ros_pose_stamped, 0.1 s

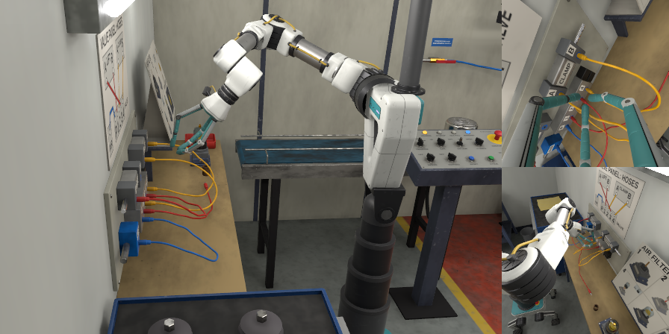R 613 -42 1119, 66 4 -75, -75 -4 -66, 17, tips 0 -18 200, 11 7 199, -12 6 200. Base. Camera 427 1265 1656, -2 -91 -41, -100 0 4
pose: {position: {x: 0.6130, y: -0.0418, z: 1.1190}, orientation: {x: -0.679, y: 0.646, z: -0.239, w: 0.256}}
gripper: {position: 0.0167}
thumb: {thumb_x: 0.0000, thumb_y: -0.0178, thumb_z: 0.1996}
index: {index_x: 0.0110, index_y: 0.0069, index_z: 0.1990}
middle: {middle_x: -0.0117, middle_y: 0.0065, middle_z: 0.1997}
base: {forward: 0.0000, left: 0.0000, turn_left: 0.000}

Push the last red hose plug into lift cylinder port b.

pose: {position: {x: 0.5746, y: -0.0930, z: 1.0992}, orientation: {x: -0.620, y: 0.699, z: -0.268, w: 0.235}}
gripper: {position: 0.0164}
thumb: {thumb_x: 0.0000, thumb_y: -0.0173, thumb_z: 0.1995}
index: {index_x: 0.0106, index_y: 0.0070, index_z: 0.1988}
middle: {middle_x: -0.0116, middle_y: 0.0065, middle_z: 0.1997}
base: {forward: -0.0001, left: 0.0000, turn_left: 0.000}
